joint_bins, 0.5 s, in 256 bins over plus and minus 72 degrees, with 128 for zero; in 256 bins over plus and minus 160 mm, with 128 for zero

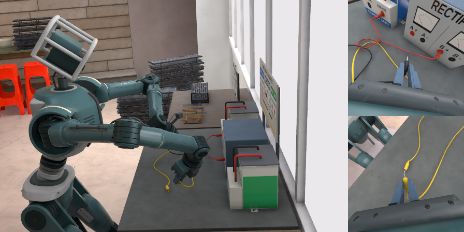R joints 100 29 -122 78 -36 72 -107, 453 -105 873, -42 42 -80, 70 71 0, 11. L joints 90 37 -110 119 -142 91 116, 495 186 882, 64 32 -70, 44 -90 0, 11. Torso joints 350. Base. Camera 571 -1661 1638, -7 95 -31, 100 6 -6

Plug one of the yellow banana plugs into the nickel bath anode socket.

132 138 123 134 132 109 150 0 124 106 130 103 125 107 109 1 128 128 128 128
